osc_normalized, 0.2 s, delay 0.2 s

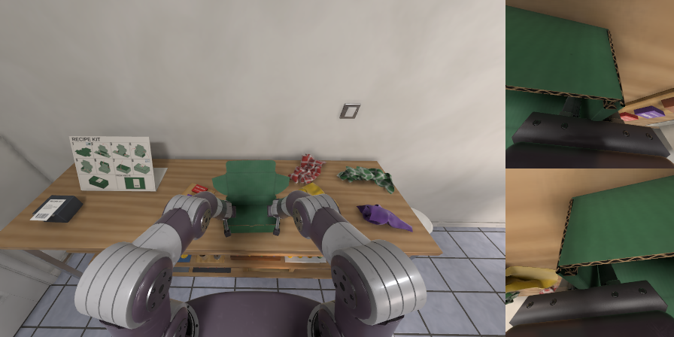R 525 -114 874, 49 -4 -87, -1 100 -6, 30. L 518 131 875, 49 7 -87, -5 100 6, 30. Base. Camera 19 0 1653, 72 0 -69, 0 -100 0

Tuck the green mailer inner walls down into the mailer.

[-0.006, 0.002, 0.101, -0.012, 0.162, -0.005, 0.36, -0.005, -0.003, 0.105, -0.005, 0.160, -0.001, 0.36, 0.000, 0.000, 0.000]
